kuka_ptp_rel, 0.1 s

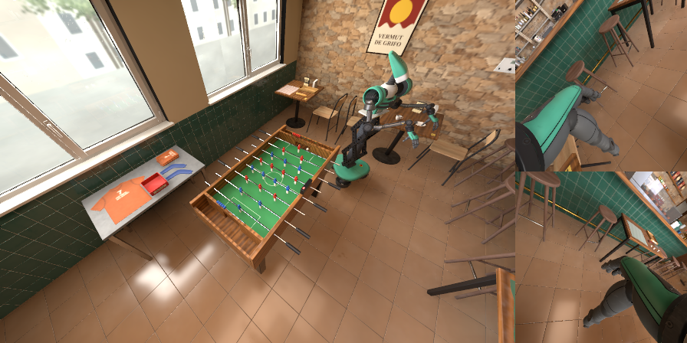R joints 18 11 -32 109 -2 -85 33, 480 -65 259, 4 0 -100, 100 0 4, 96, tips 15 -12 123, 21 106 124, 4 106 125, -13 107 122, -28 104 102. L joints -13 30 19 121 34 -74 1, 402 371 253, 3 0 -100, -100 0 -3, 96, tips 15 12 123, 21 -106 124, 4 -106 125, -13 -107 122, -28 -104 102. Torso joints 446. Base. Camera 1015 -1975 1436, -61 27 -74, 46 89 -6

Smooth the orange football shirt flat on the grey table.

SET_base({forward 20.3, left 4.8, turn_left -1.52})
